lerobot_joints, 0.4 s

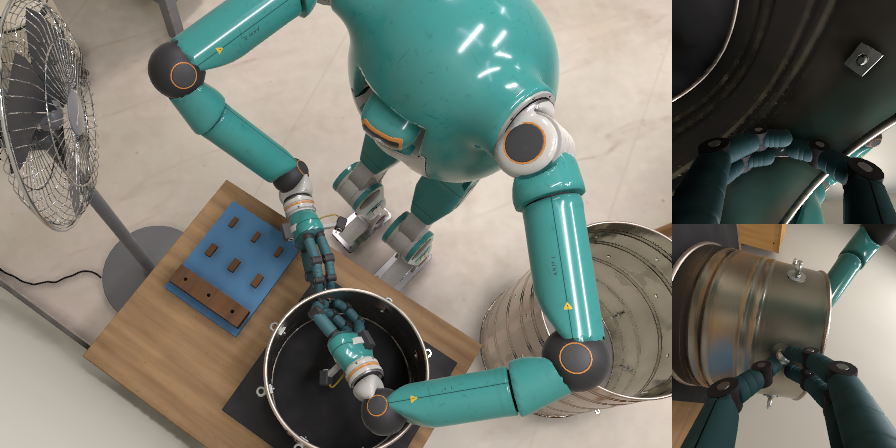R joints 106 31 -125 114 124 68 -55, 423 135 138, 45 89 4, -25 8 96, 1, tips 0 -10 146, 12 9 147, -12 7 147. L joints 76 75 -74 92 -20 67 -71, 436 158 134, -29 -88 -37, 46 -47 75, 2, tips 0 11 129, 12 -1 128, -12 -16 131. Torso joints 422. Base. Camera 644 344 1253, -27 -24 -93, -74 68 4
{"right_j1.pos": 106.4, "right_j2.pos": 30.9, "right_j3.pos": -124.6, "right_j4.pos": 114.5, "right_j5.pos": 123.7, "right_j6.pos": 68.2, "right_j7.pos": -54.8, "right_grip.pos": 1, "right_thumb_x.pos": 0.0, "right_thumb_y.pos": -9.9, "right_thumb_z.pos": 145.9, "right_index_x.pos": 11.5, "right_index_y.pos": 9.0, "right_index_z.pos": 146.9, "right_middle_x.pos": -11.5, "right_middle_y.pos": 7.0, "right_middle_z.pos": 147.1, "left_j1.pos": 76.4, "left_j2.pos": 75.4, "left_j3.pos": -74.2, "left_j4.pos": 91.5, "left_j5.pos": -19.7, "left_j6.pos": 66.9, "left_j7.pos": -70.6, "left_grip.pos": 2, "left_thumb_x.pos": 0.0, "left_thumb_y.pos": 10.9, "left_thumb_z.pos": 129.2, "left_index_x.pos": 11.5, "left_index_y.pos": -0.9, "left_index_z.pos": 127.5, "left_middle_x.pos": -11.5, "left_middle_y.pos": -16.2, "left_middle_z.pos": 130.7, "t1.pos": 421.8, "forward.pos": 0.0, "left.pos": 0.0, "turn_left.pos": 0.0}

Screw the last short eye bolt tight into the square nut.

{"right_j1.pos": 97.3, "right_j2.pos": 33.5, "right_j3.pos": -116.2, "right_j4.pos": 113.4, "right_j5.pos": 120.1, "right_j6.pos": 64.1, "right_j7.pos": -21.9, "right_grip.pos": 0, "right_thumb_x.pos": 0.0, "right_thumb_y.pos": 4.2, "right_thumb_z.pos": 139.6, "right_index_x.pos": 11.5, "right_index_y.pos": -1.0, "right_index_z.pos": 143.0, "right_middle_x.pos": -11.5, "right_middle_y.pos": -3.3, "right_middle_z.pos": 142.7, "left_j1.pos": 76.5, "left_j2.pos": 75.7, "left_j3.pos": -74.1, "left_j4.pos": 92.1, "left_j5.pos": -19.7, "left_j6.pos": 66.5, "left_j7.pos": -70.4, "left_grip.pos": 0, "left_thumb_x.pos": 0.0, "left_thumb_y.pos": 3.6, "left_thumb_z.pos": 124.4, "left_index_x.pos": 11.5, "left_index_y.pos": -1.6, "left_index_z.pos": 127.6, "left_middle_x.pos": -11.5, "left_middle_y.pos": -8.0, "left_middle_z.pos": 127.3, "t1.pos": 420.8, "forward.pos": -0.1, "left.pos": 0.0, "turn_left.pos": 0.0}
